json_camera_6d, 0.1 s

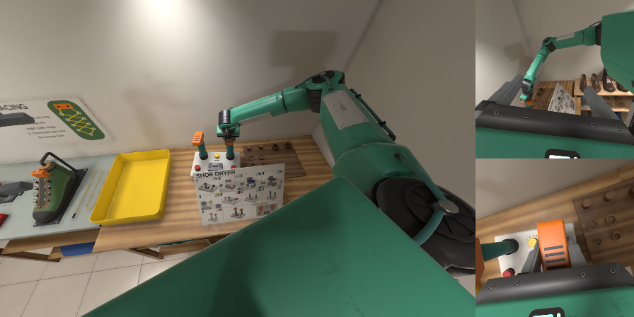R -46 -111 878, 1 24 97, 100 1 -1, 41. L -352 -12 255, 93 -22 31, 30 92 -25, 110. Base. Head -27 52. Camera 857, 0 -61 -79
{"right": {"position": [-0.046, -0.111, 0.878], "rotation": [0.015, -0.970, 0.243, 1.000, 0.013, -0.010], "gripper": 0.041}, "left": {"position": [-0.352, -0.012, 0.255], "rotation": [0.228, -0.322, -0.919, 0.301, 0.921, -0.248], "gripper": 0.110}, "base": [0.000, 0.000, 0.000], "head": [-0.473, 0.908]}

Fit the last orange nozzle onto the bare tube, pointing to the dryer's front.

{"right": {"position": [-0.046, -0.109, 0.880], "rotation": [0.015, -0.970, 0.245, 1.000, 0.013, -0.011], "gripper": 0.055}, "left": {"position": [-0.352, -0.013, 0.255], "rotation": [0.229, -0.321, -0.919, 0.301, 0.921, -0.247], "gripper": 0.110}, "base": [0.000, 0.000, 0.000], "head": [-0.472, 0.907]}
